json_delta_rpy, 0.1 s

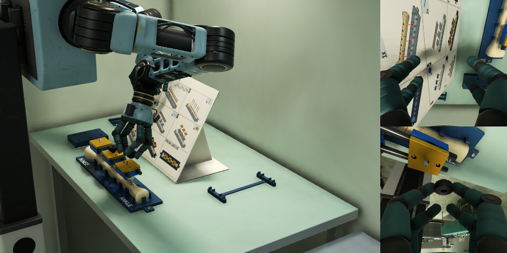R 210 -63 150, -45 -21 -87, 41 -91 0, 21, tips 18 -18 131, 19 19 131, -19 12 129, -19 -12 129. L 423 198 220, 1 0 -100, -100 1 -1, 67, tips 19 42 131, 19 -42 131, -19 -42 131, -19 42 131. Base. Camera -403 -1366 795, 49 79 -37, 85 -53 0

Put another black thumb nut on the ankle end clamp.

{"right": {"position": {"x": -1.5, "y": 2.9, "z": -1.4}, "rotation": {"roll": 0.1, "pitch": 0.0, "yaw": 0.8}, "grip": 0.05, "thumb": {"thumb_x": 0.0, "thumb_y": 1.0, "thumb_z": -0.9}, "index": {"index_x": 0.0, "index_y": -2.0, "index_z": -1.0}, "middle": {"middle_x": 0.0, "middle_y": -1.7, "middle_z": -1.0}, "ring": {"ring_x": 0.0, "ring_y": 1.7, "ring_z": -1.0}}, "left": {"grip": 0.61}}
